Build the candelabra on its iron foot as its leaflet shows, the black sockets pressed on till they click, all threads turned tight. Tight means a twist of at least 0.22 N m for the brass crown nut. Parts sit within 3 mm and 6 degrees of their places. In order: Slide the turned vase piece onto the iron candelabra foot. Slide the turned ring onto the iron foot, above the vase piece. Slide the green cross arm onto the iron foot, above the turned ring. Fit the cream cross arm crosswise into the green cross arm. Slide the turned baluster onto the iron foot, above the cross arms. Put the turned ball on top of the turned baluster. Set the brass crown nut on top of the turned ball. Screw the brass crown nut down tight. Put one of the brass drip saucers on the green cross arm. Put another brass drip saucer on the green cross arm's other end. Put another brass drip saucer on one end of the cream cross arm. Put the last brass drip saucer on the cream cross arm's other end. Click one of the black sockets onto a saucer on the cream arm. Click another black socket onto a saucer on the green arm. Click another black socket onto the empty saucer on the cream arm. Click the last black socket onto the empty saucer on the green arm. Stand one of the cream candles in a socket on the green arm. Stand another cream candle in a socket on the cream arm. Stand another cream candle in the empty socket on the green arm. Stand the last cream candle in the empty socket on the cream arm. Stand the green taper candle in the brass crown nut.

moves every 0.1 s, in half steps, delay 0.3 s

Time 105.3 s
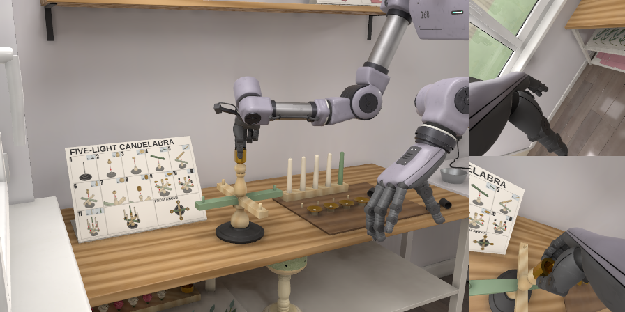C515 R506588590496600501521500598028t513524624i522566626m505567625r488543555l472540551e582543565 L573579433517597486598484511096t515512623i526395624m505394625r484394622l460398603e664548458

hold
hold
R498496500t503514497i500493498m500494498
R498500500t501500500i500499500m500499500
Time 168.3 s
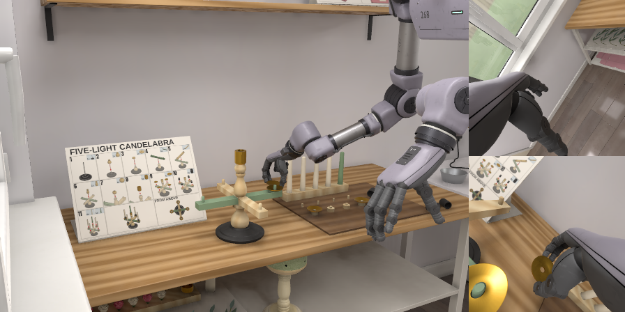C515 R530621626492600505436491577049t515513624i523578626m505578625r489540564l473538557e625550600 L573579433517597486598484511096t515512623i526395624m505394625r484394622l460398603e664548458

R383456443494478501500
R388460436498476498500
R399464418497472494500
R410470400497470492500
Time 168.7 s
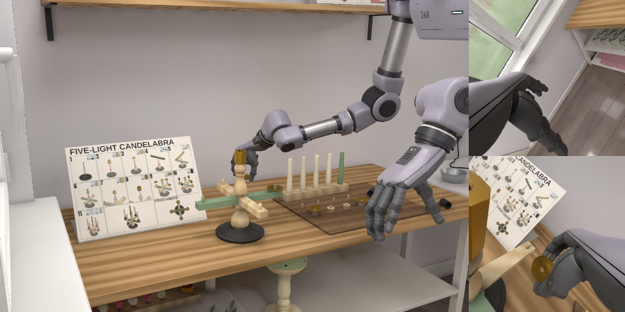C515 R504612615489599499428493569049t515513624i523578626m505578625r489540564l473538557e604550593 L573579433517597486598484511096t515512623i526395624m505394625r484394622l460398603e664548458

R434484388498468490500
R453496380498468490500
R472508397501472492500
R487518423501476494500
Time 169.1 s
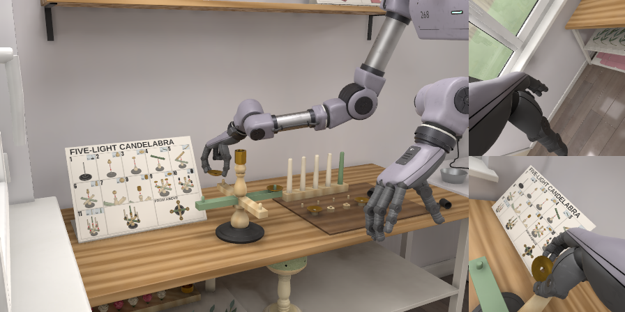C515 R483605597494600496415498553049t515513624i523578626m505578625r489540564l473538557e586546581 L573579433517597486598484511096t515512623i526395624m505394625r484394622l460398603e664548458

R495530458501486496500
R499536482
R499526496
R502510500500500500500
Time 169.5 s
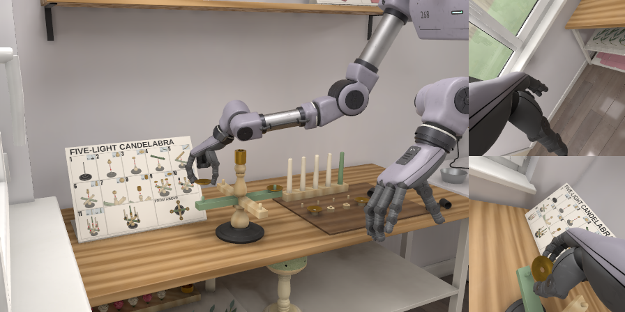C515 R478607577501600496406503535049t515513624i523578626m505578625r489540564l473538557e580543571 L573579433517597486598484511096t515512623i526395624m505394625r484394622l460398603e664548458

R500500500
hold
hold
R500504502502500498500
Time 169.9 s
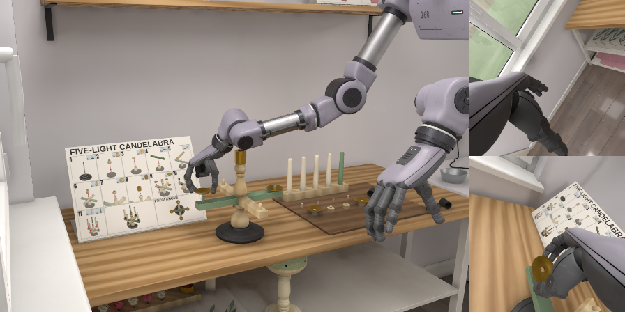C515 R478612576502600496406503534049t515513624i523578626m505578625r489540564l473538557e579542571 L573579433517597486598484511096t515512623i526395624m505394625r484394622l460398603e664548458

R500508502504500497500
R498510500504500497500
R498508498
R500510500
